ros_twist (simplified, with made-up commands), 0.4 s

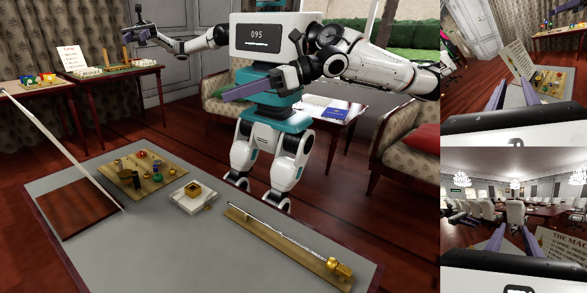R 498 -258 532, 65 76 -5, 75 -64 -15, 45. L 499 167 417, 63 -71 -32, -77 -62 -15, 40. Camera 966 573 604, -64 -60 -48, -68 73 -1

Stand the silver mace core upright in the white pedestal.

right_twist: {linear: {x: 0.095, y: 0.005, z: -0.188}, angular: {x: 0.49, y: 0.01, z: -0.53}}
right_gripper: {position: 0.045}
left_twist: {linear: {x: 0.046, y: 0.151, z: -0.146}, angular: {x: -0.44, y: 0.31, z: 0.39}}
left_gripper: {position: 0.040}
